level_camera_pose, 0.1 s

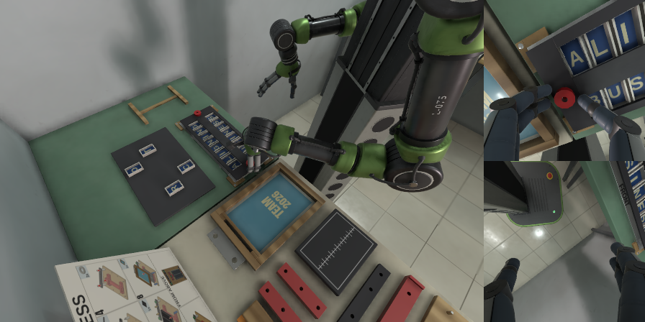R 166 578 766, -21 98 -4, -96 -22 -19, 126, tips 0 -75 146, 12 74 147, -12 74 147. L 55 646 464, 1 100 0, -15 0 99, 38, tips 0 28 145, 12 -26 146, -12 -27 146. Base. Camera 1534, 3 81 59, 100 -4 0
R541644442479598496404478481126t500500500i500500500m500500500 L514662366501600500485500599038t500500500i500500500m500500500 B500500500

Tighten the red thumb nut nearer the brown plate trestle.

L514660366501600500485500599038i500500501m500499500
